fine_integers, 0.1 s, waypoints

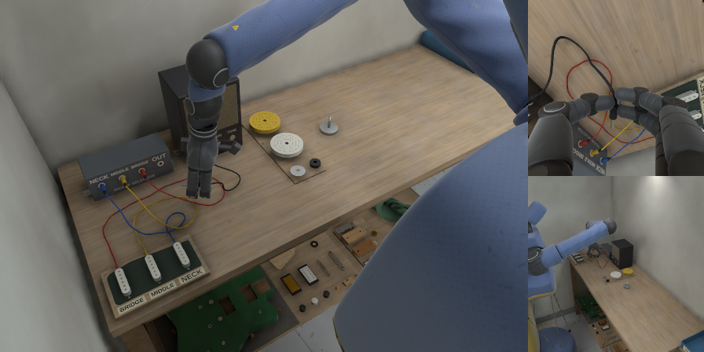R 589 309 86, 5 12 -99, -91 41 1, 1, tips 0 -14 159, 15 7 159, -15 13 160. Base. Camera -107 420 821, 65 -26 -71, -37 -93 0
58873,30947,8614,-16458,25492,1156,118,0,-1370,15857,1517,728,15931,-1517,1267,16036,0,0,0

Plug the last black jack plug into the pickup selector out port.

60853,33983,7381,-8319,28916,534,0,0,-930,15641,1517,510,15843,-1517,788,15817,6,4,-8
